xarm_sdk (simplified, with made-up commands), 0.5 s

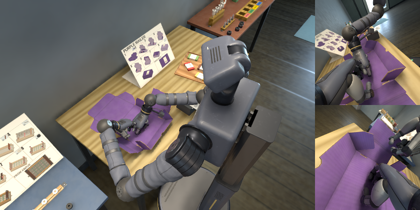R 437 -20 0, 0 -6 -100, 17 98 -6, 16, tips 17 25 106, 17 69 107, 7 43 74, -10 40 66, -21 39 60. L 438 80 97, -19 -5 -98, -1 100 -5, 13, tips 17 -27 106, 17 -67 108, 6 -44 74, -10 -40 66, -21 -39 60. Base. Camera -32 545 1161, 34 -53 -78, -85 -53 0
right.set_servo_cartesian([437.2, -19.8, -0.5, -176.6, 0.6, 170.1])
right.set_gripper_position(145)
right.move_thumb(17.1, 24.9, 106.0)
right.move_index(17.0, 69.1, 107.2)
right.move_middle(6.6, 43.3, 73.9)
right.move_ring(-9.9, 40.0, 65.9)
right.move_little(-21.4, 39.2, 59.6)
left.set_servo_cartesian([438.3, 80.1, 97.3, -177.0, -11.1, 179.8])
left.set_gripper_position(114)
left.move_thumb(17.2, -27.3, 106.4)
left.move_index(17.3, -66.7, 107.9)
left.move_middle(6.1, -43.6, 74.1)
left.move_ring(-10.0, -40.1, 65.6)
left.move_little(-21.5, -39.1, 59.6)
base.move(0.0, 0.0, 0.0)

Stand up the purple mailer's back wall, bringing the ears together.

right.set_servo_cartesian([435.4, -21.6, -13.2, -175.0, 0.1, 170.2])
right.set_gripper_position(201)
right.move_thumb(17.2, 24.8, 106.0)
right.move_index(14.1, 82.1, 113.1)
right.move_middle(6.6, 43.2, 73.7)
right.move_ring(-9.9, 40.0, 65.1)
right.move_little(-21.7, 39.4, 59.2)
left.set_servo_cartesian([554.3, 83.3, 88.0, -177.0, -9.3, 179.8])
left.set_gripper_position(118)
left.move_thumb(16.9, -26.9, 106.7)
left.move_index(17.3, -67.0, 107.8)
left.move_middle(5.8, -43.8, 73.3)
left.move_ring(-10.1, -40.5, 65.9)
left.move_little(-21.4, -38.6, 59.7)
